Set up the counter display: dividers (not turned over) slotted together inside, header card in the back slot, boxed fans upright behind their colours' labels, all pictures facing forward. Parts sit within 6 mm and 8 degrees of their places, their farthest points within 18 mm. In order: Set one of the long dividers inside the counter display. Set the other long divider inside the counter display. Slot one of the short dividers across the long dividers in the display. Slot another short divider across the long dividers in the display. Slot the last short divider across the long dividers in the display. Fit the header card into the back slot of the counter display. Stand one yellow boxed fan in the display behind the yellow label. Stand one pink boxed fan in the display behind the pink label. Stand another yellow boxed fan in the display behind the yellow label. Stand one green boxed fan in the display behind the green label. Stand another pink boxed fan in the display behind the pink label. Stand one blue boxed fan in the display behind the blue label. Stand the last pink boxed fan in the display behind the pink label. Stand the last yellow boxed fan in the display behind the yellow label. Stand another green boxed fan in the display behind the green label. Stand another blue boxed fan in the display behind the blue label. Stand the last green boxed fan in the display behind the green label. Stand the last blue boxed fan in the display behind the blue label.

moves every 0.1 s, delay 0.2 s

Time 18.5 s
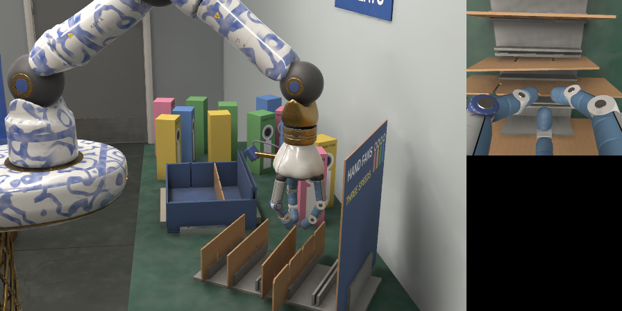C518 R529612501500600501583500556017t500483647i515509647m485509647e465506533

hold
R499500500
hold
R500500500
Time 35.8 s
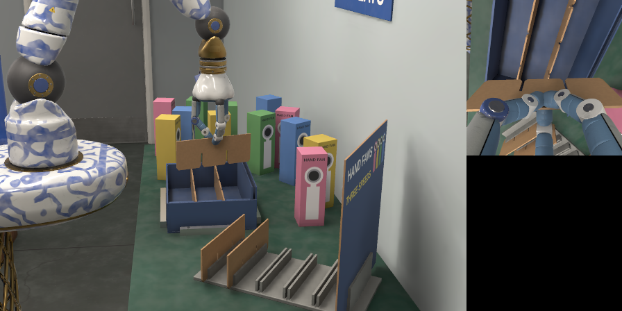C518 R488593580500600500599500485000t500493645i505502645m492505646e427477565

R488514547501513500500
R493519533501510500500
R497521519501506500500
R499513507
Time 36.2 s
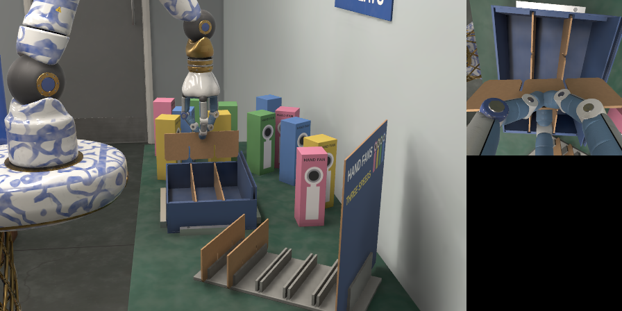C518 R480597601500600499594499465000t500493645i505502645m492505646e426479574

hold
hold
R500500500
hold
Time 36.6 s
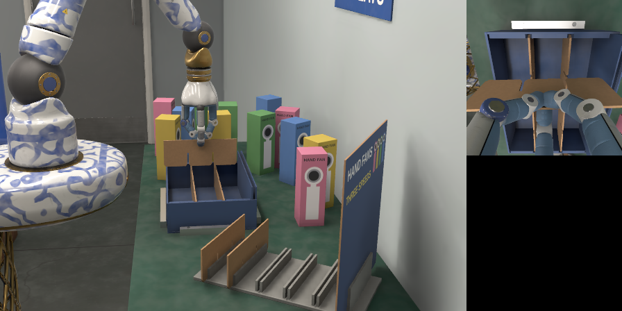C518 R479603606500600500592500460000t500493645i505502645m492505646e429481579

R503503501498501500500
R505506501497502499500
R505507501
R504507500
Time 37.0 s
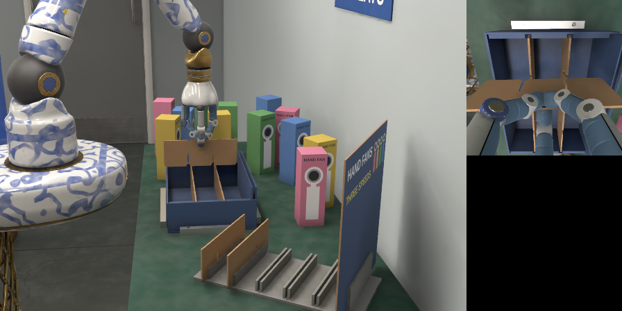C518 R480603607500600499591499459000t500493645i505502645m492505646e430482580

R502509499
R501511500
R500514500
R500517500
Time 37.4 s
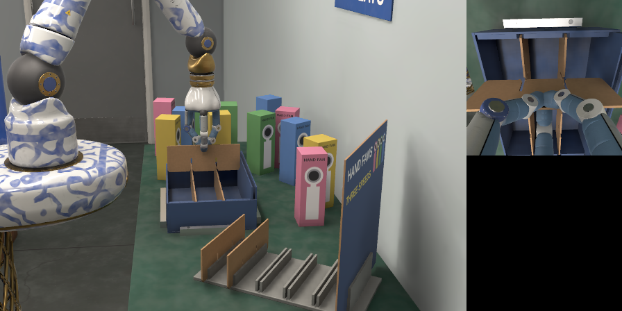C518 R481607607501600497591498458000t500493645i505502645m492505646e432484582

R500520500
R500521500
R500521500
R500520500
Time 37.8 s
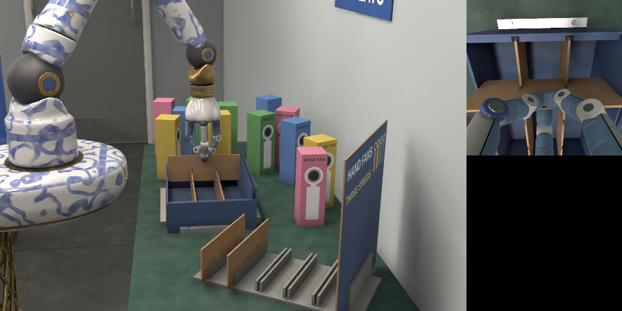C518 R481614607501600497591498458000t500494645i505502645m492505646e436487585

R501517500
R500511500
R500505500
hold
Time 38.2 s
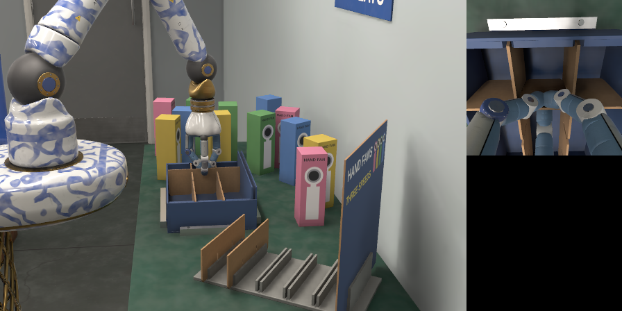C518 R481623607501600497591498458000t500493645i505502645m492505646e441491588

hold
Rt500513492i482490487m519489487
Rt500502499i497498498m504498498
Rt500499500i501500500m499500500
R500501500499500500500t500499500i501501500m499501500
Rt500499500i501501500m499501500
Rt500498500i502501500m499501500
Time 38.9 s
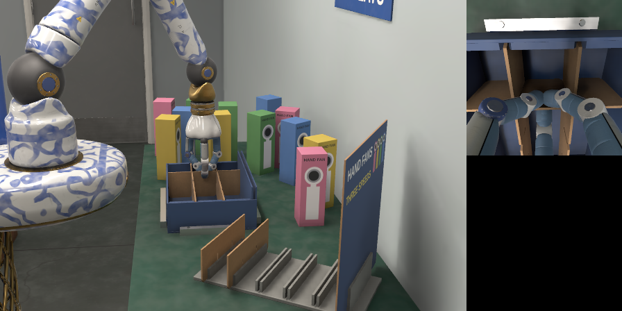C518 R481624607501600498591498458002t500491646i507503646m490506647e441492589

Rt500496500i503502500m497502500
Rt500496499m497502499
Ri502502500m499501500
Rt500499500i502502500
